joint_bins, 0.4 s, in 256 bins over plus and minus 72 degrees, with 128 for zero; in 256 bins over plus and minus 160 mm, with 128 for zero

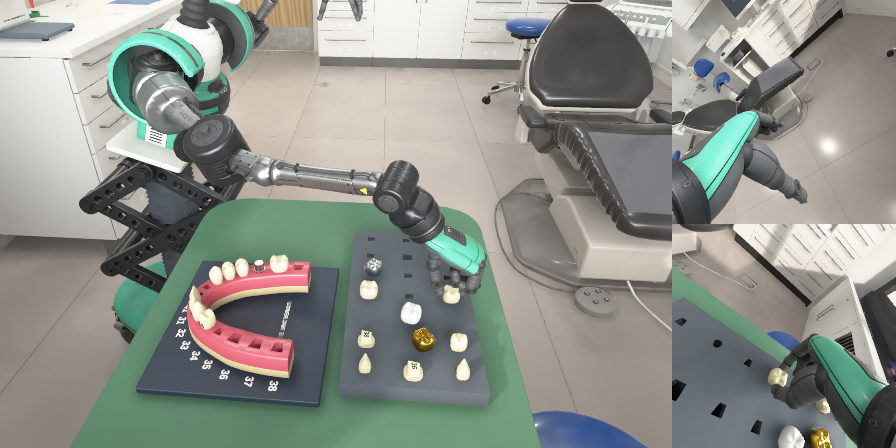R joints 90 51 -51 37 77 -61 -23, 702 -548 46, 0 -1 -100, 100 2 0, 11, tips 15 27 124, 16 63 126, 6 44 72, -10 40 64, -21 39 57. L joints 8 75 60 118 87 -105 16, 408 435 278, 0 0 -100, -100 0 0, 96, tips 15 12 123, 21 -106 124, 4 -106 125, -13 -107 122, -28 -104 102. Torso joints 114. Base. Camera 584 -1186 584, -10 83 -55, 99 11 -1

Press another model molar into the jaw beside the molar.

132 130 127 133 124 124 136 0 128 128 128 128 127 128 128 128 124 128 128 124 128 129 127 128 128 128 128 128 128 128 255 128 128 128 128 128 128 128 128 128 128 128 128 128 128 128 128 128 128 128
